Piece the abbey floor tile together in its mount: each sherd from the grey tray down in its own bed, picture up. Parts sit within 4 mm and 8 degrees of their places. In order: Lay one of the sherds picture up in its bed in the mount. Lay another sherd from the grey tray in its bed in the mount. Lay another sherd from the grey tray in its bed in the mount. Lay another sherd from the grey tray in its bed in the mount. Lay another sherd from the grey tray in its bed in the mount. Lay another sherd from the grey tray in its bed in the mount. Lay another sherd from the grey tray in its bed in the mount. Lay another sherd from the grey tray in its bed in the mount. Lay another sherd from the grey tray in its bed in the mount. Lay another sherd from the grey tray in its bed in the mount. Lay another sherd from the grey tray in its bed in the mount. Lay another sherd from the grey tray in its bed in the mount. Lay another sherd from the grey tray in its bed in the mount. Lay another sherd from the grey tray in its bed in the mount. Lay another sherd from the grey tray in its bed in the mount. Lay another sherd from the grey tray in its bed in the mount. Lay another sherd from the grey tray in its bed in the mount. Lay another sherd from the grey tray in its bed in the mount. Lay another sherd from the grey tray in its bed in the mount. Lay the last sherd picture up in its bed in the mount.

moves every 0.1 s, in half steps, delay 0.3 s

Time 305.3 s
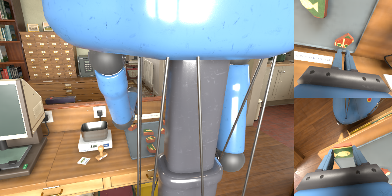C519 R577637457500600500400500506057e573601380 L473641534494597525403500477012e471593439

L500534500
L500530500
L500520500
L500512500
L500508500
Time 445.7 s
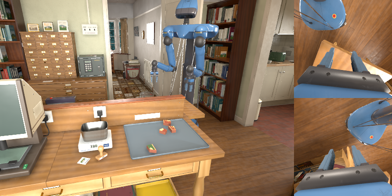C519 R527637786500600500600500506054e591601829 L613638697500600500552500415054e659601758

B486532484
B487529486
B488526488
B490522489
B491518491
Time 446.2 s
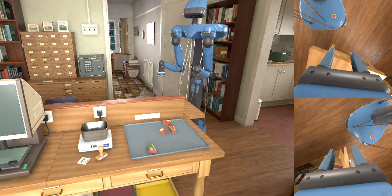C519 R549637783500600500600500499054e617601820 L628638688500600500546500411054e680601745

B493515493
B495511494
B497507496
hold
B500502499
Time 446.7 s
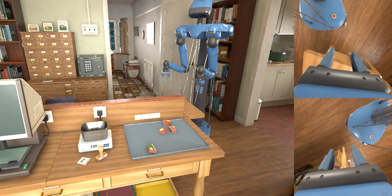C519 R560637782500600500600500495054e628601816 L635638683500600500542500409054e688601739

B500505498
B500511496
B501516493
B502521491
B502525489
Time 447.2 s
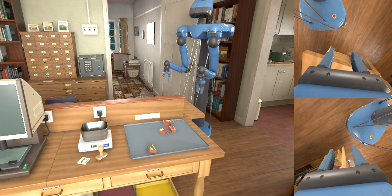C519 R561637781500600500600500494054e630601816 L636638682500600500542500409054e689601738

B502528488
B502532486
B503536484
B503540482
B504543481
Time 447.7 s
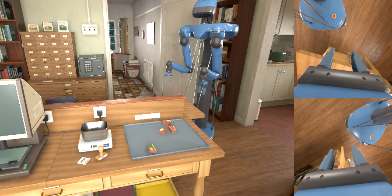C519 R569637773500600500600500490054e640601803 L640638671500600500538500407054e696601723

B504547480
B504550478
B504553477
B505555476
B505557475
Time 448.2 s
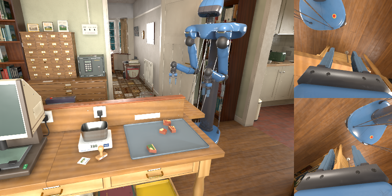C519 R580637761500600500599500484054e652601788 L644638654500600500532500405054e703601704

B505559474
B505561473
B506561473
B506562473
B506563472
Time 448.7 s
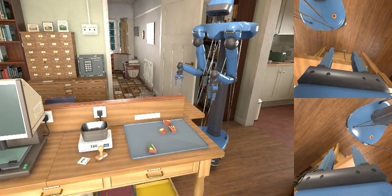C519 R595637741500600500597500475054e669601761 L649638629500600500523500403054e712601673

B506563472
B506562472
B505562473
B505562473
B505560474
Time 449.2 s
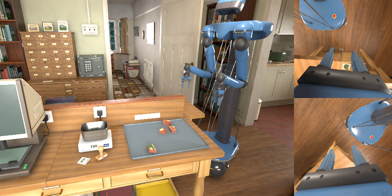C519 R611637715500600500593500464054e688601723 L651638597500600500511500401054e719601630

B505558474
B505556475
B505555476
B505552477
B504549478
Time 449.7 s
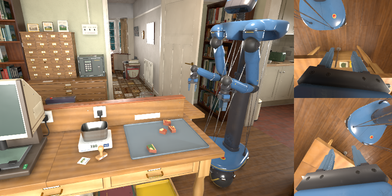C519 R623637691500600500589500454054e700601692 L651638570500600500501500400054e722601596

B504546480
B503543481
B503539483
B503535485
B502531486
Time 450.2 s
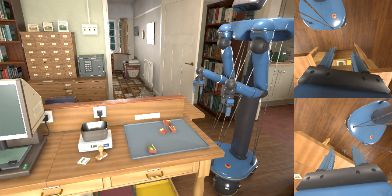C519 R630637670500600500585500447054e707601665 L648638547500600500493500400054e721601568

B502527488
B502523490
B501518492
B501514494
B501509496
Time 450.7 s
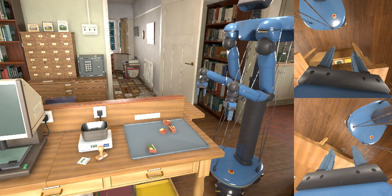C519 R634637656500600500582500442054e710601648 L645638532500600500487500401054e719601551

B500505498
B502505498
B508512495
B516524490
B523536486
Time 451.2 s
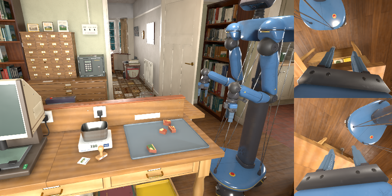C519 R635637652500600500581500441054e711601644 L644638528500600500486500401054e719601546

B529545483
B532549481
B533550481
B531547481
B528541483
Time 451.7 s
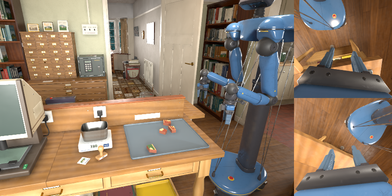C519 R629637640500600500578500438054e704601629 L633638516499600500482500402054e708601531

B522532486
B515522491
B506511496
hold
hold
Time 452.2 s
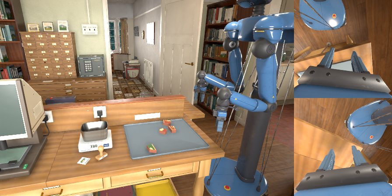C519 R616637618500600500574500432054e691601601 L611638494500600500475500403054e687601503

hold
hold
hold
hold
hold
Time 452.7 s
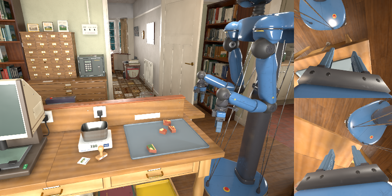C519 R616637618500600500573500432054e691601601 L611638494499600500474500403054e687601503

hold
hold
hold
B504501500
B513503500
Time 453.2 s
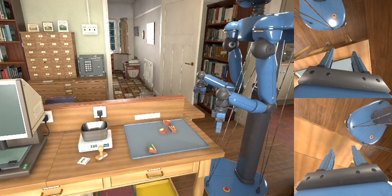C519 R616637618500600500573500432054e690601601 L610638493500600500474500403054e687601503

B521505500
B524506500
B520505500
hold
hold
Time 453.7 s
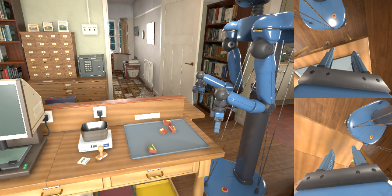C519 R612637617499600500573501432054e686601600 L606638493499600500474500403054e682601502

hold
hold
hold
hold
hold
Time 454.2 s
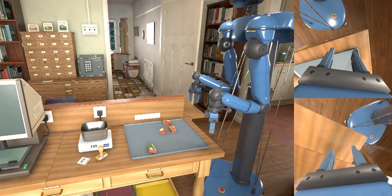C519 R606637616500600500573500432054e680601599 L600638491500600500474500403054e677601501

hold
hold
hold
R501498490501500502494 L492500498499500503512
R498496476501496502500 L473500492500500504500
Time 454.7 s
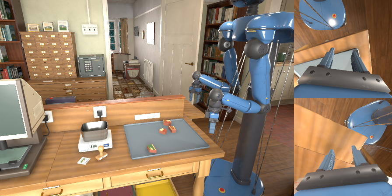C519 R605637616500600500573500432054e680601599 L600638491500600500474500403054e677601501

R496492443500482504500 L441500485500500504500
R494488412499470507500 L412500478498498505500
R489482390497456511500 L391498474
R480478378495446512500 L380498471499498503500
R469474375493444513500 L378498470500496500500
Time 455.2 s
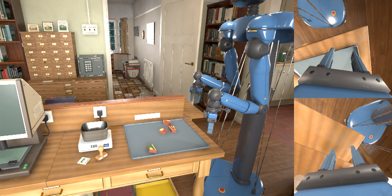C519 R605636607497600501579503439048e684601606 L591638489497600500475499403054e666604500

R459472378494444515500 L378500470
R448472382494444515500 L379500469501496497500
R437472388496444514500 L381498468500496496500
R428474396499454510500 L379498469500498496500
R418478402498466505500 L380498471501498497500
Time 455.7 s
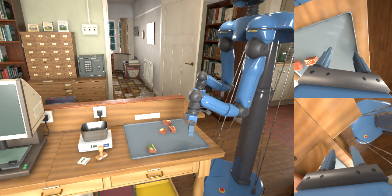C519 R598629575486599494598513484048e667604613 L559638481497600499477499403066e632604494

R410484408499482503500 L380500471
R406490415500494500500 L382502470500496500500
R405500420503498496500 L390506472
R403508426506500490500 L405512478
R410522433510500485500 L438518484
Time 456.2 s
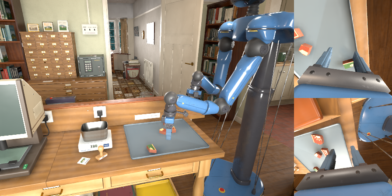C519 R578624550483598488597519514048e645605599 L529638474500600500479500402066e606595489

R418532440513500482500 L468520493
R431546451512500484500 L487516498
R444560461509500491500 L497508499
R463562475504500495500
R482552489
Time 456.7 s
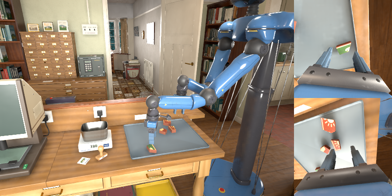C519 R554629530495600496598506516048e618594579 L508641469501600500481500402066e586580485

R495538498
R498520501
hold
hold
R500500500
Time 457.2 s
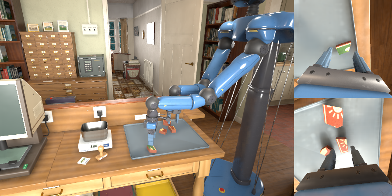C519 R545643524500600500599500517048e609587572 L507642469500600500481500402066e585579485

hold
hold
R502514499500502500500 L498514501
R502530499 L497532502
R500538500 L498538501
R500538500 L498538501
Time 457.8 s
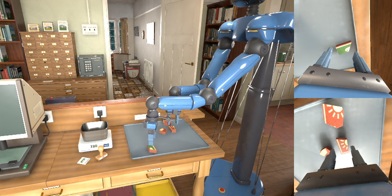C519 R545644524500600500599500516048e609587572 L507643469500600500481500402066e586579485

R500528500 L501530502
R500518500 L501518502
hold
L500500500
hold
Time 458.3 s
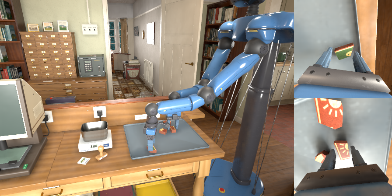C519 R545653524500600500599500516048e609587572 L507652469500600500481500402066e584577484

R503500501
hold
R500500500500500500460 L500498500501500502460
R500498500500500500460 L500498500501500502460
R500498500500500500460 L500500500500500500460
L500500500500500500460
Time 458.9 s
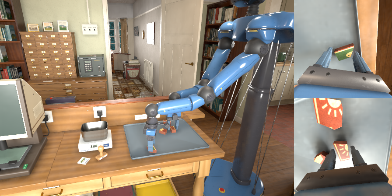C519 R545654524500600500599500516048e609587572 L507653469500600500481500402066e583577484

L500500500500500500490
R500500500500500500464 L500500500500500500490
R500498500 L500498500500500500490
R500490500 L500490500
R500476500 L503476501
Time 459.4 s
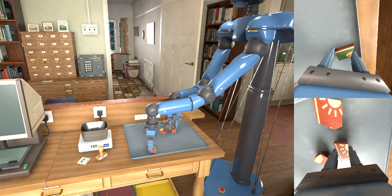C519 R545654524500600500599500516035e609587572 L507653469500600500481500402054e584577484

R505446504 L510452501
R514420508500504500500 L524434505500498500500
R534420524500510500500 L555446513499490498500
R557432541498516501500 L585466521499484498500
R572448551494522506500 L601482526500480500500
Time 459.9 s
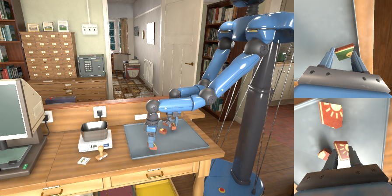C519 R546643525499600500599501514035e611589573 L509643469499600500482500402054e588582485

R581460555489528513500 L611492527500474500500
R589470560487532514500 L618498530500470500500
R594478566487534510500 L622500530501470502500
R597486574490534506500 L625500531501470502500
R594494582492534502500 L627500530500468504500
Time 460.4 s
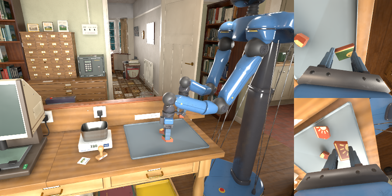C519 R563630536492599494600508495035e625599583 L533638475499600500500500400054e607595489

R588500588495536498500 L625500531500468504500
R579506596497536495500 L626500533501470502500
R570512605500536496500 L627500530502470499500
R558516612503534494500 L627500530503470496500
R547520616506534490500 L617500529503474496500
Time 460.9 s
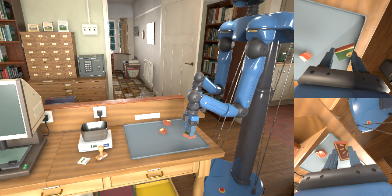C519 R588627558485598489592510463035e652606604 L566638483494600499528501404054e640605496

R538522621508532489500 L598500523503484496500
R532522622508526489500 L572500517502492495500
R524524622508516489500 L542500509501496493500
R520524613508508489500 L518502504
R515520597506504490500
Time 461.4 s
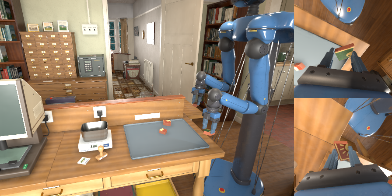C519 R602633593492600496576504435035e680601611 L598637491497600500549501413054e676601501

R511516572 L500500500
R507510544503500496500
R505504520502500495500
R501500506
hold
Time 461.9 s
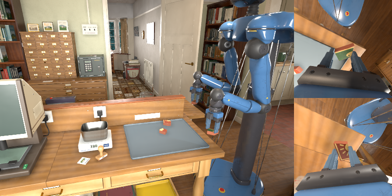C519 R606637615499600500574501432035e682601599 L601638491499600500550500413054e677601501

R498500501
hold
B500499501
B496494504
B491487508
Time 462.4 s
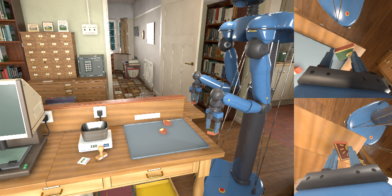C519 R606638616500600500574500432035e681601599 L601638491499600500550500413054e677601501

B486480513
B482474517
B479469521
B476465523
B475463525
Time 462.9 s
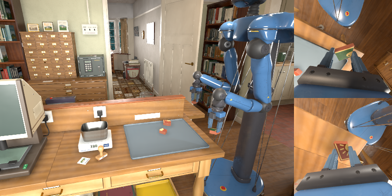C519 R609638619501600500576500434035e683601604 L607638495500600500552500415054e682601506

B474462525
B474462525
B475464524
B478467523
B481471520
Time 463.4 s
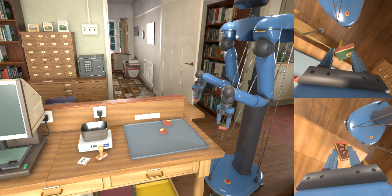C519 R618638635500600500582500442035e694601628 L629638511499600500560500420054e703601531

B484476516
B487482512
B492489508
hold
B500498501
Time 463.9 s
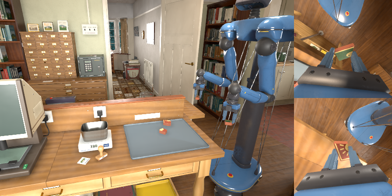C519 R622638646500600500585500448035e698601642 L641638522499600500566500425054e714601546

B499495502
B498490504
B498486506
B497482508
B496478509
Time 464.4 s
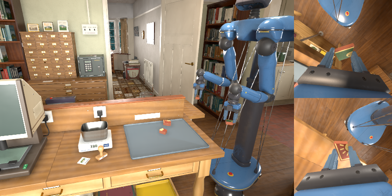C519 R622637647500600500586500449035e699601646 L643638524499600500567500425054e716601550

B496475511
B496472513
B495469514
B495466516
B494463517
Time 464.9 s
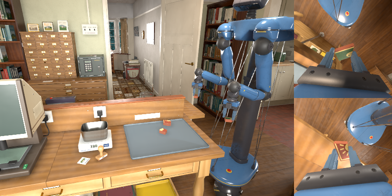C519 R621637656500600500588500452035e697601657 L646638534499600500569500428054e717601561

B494460518
B494457519
B494454521
B493452522
B493451523
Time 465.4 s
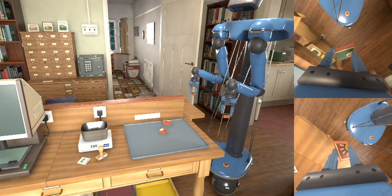C519 R616637672500600500591500458035e693601676 L649638551499600500574500432054e719601582

B493449523
B492447524
B492446524
B492446525
B492445525
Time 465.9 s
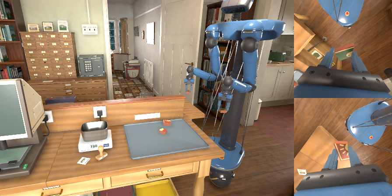C519 R609637692500600500594500466035e685601702 L652638575499600500579500439054e719601611

B492444525
B492444525
B492445525
B492445525
B493445525
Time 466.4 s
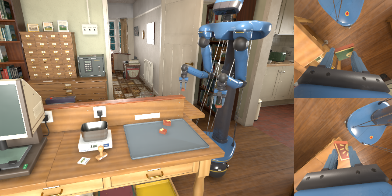C519 R599637713500600500597500475035e674601731 L653638601499600500585500447054e716601643

B493446525
B493448524
B492450523
B493451522
B493453521
